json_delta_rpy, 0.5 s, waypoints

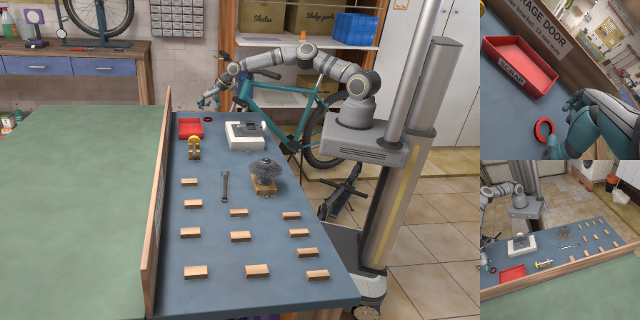R 687 6 851, 0 0 -100, 92 39 0, 30, tips 13 10 91, 13 69 91, 5 37 62. Base. Camera 181 1317 1377, 22 -85 -48, -96 -28 6

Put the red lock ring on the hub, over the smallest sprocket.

{"arm": {"position": {"x": 7.0, "y": -4.2, "z": -33.7}, "rotation": {"roll": -0.2, "pitch": -0.1, "yaw": -2.7}, "thumb": {"thumb_x": -0.2, "thumb_y": -0.9, "thumb_z": 0.2}, "index": {"index_x": -0.2, "index_y": 0.5, "index_z": 0.1}, "middle": {"middle_x": -0.1, "middle_y": 0.1, "middle_z": -0.4}}, "base": {"forward": -0.1, "left": 0.0, "turn_left": 0.0}}
